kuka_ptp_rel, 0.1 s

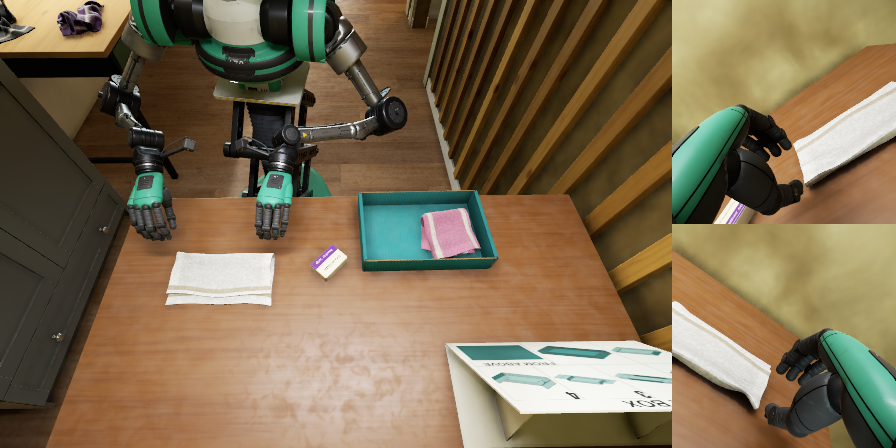R joints 36 37 -41 116 12 -53 43, 572 -72 85, 43 21 -88, 85 22 47, 35, tips 15 22 125, 21 72 125, 4 72 125, -12 73 121, -27 75 110. L joints 25 45 -34 128 -1 -66 59, 536 161 87, 47 -6 -88, -88 -7 -47, 36, tips 15 -21 124, 21 -72 125, 4 -73 125, -13 -73 121, -28 -75 110. Torso joints 231. Base. Camera 941 390 774, -54 -8 -84, -15 99 0

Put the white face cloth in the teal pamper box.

R: PTP_REL {A1 0.30, A2 0.22, A3 0.18, A4 0.23, A5 0.77, A6 -0.56, A7 -0.25}
R: GRIP(38.1)
L: PTP_REL {A1 -0.02, A2 0.33, A3 0.45, A4 0.44, A5 0.78, A6 -0.35, A7 -0.17}
L: GRIP(37.6)
